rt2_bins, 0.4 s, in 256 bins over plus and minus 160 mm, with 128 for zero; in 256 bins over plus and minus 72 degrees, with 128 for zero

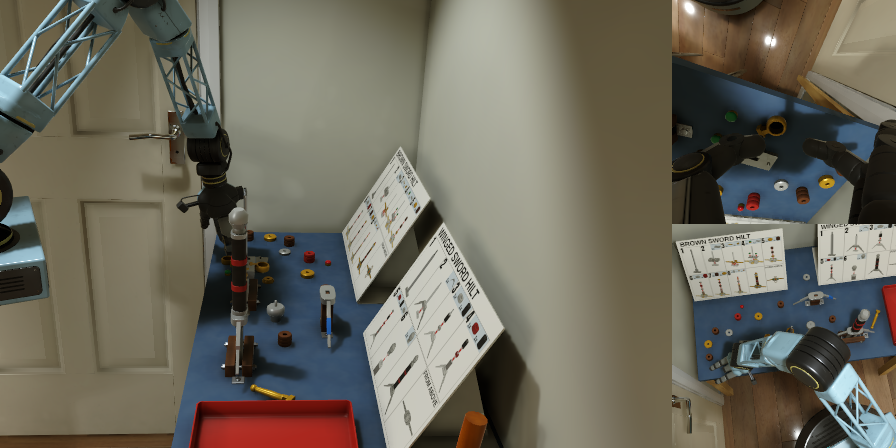R 624 247 46, 16 5 -99, 8 99 6, 44, tips 0 -35 158, 30 122 159, 0 33 161, -30 123 159. Camera 113 -1361 791, 42 82 -37, 90 -44 4

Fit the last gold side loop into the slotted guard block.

0 129 125 128 127 122 87 181 128 128 128 128 128 128 128 128 128 128 128 128
